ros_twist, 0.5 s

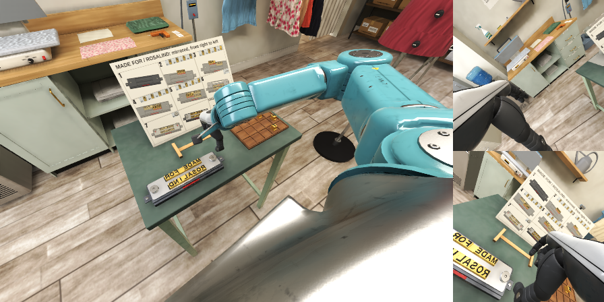R 425 -227 123, 0 0 -100, 98 -19 0, 41, tips 14 9 117, 15 85 118, 6 44 74. L 504 353 420, 0 0 -100, -100 0 0, 96, tips 15 12 123, 21 -106 124, 4 -106 125. Base. Head -38 52. Camera 119 -46 520, 49 -38 -79, -61 -79 0

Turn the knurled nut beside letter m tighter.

right_twist: {linear: {x: 0.000, y: 0.000, z: 0.001}, angular: {x: 0.00, y: 0.00, z: 0.00}}
right_gripper: {position: 0.041}
right_thumb: {thumb_x: 0.000, thumb_y: 0.000, thumb_z: 0.000}
right_index: {index_x: 0.000, index_y: 0.000, index_z: 0.000}
right_middle: {middle_x: 0.000, middle_y: 0.000, middle_z: 0.000}
left_twist: {linear: {x: 0.000, y: 0.000, z: 0.000}, angular: {x: 0.00, y: 0.00, z: 0.00}}
left_gripper: {position: 0.096}
left_thumb: {thumb_x: 0.000, thumb_y: 0.000, thumb_z: 0.000}
left_index: {index_x: 0.000, index_y: 0.000, index_z: 0.000}
left_middle: {middle_x: 0.000, middle_y: 0.000, middle_z: 0.000}
cmd_vel: {linear: {x: 0.000, y: 0.000}, angular: {z: 0.000}}
head: {pan: 0.00, tilt: 0.00}
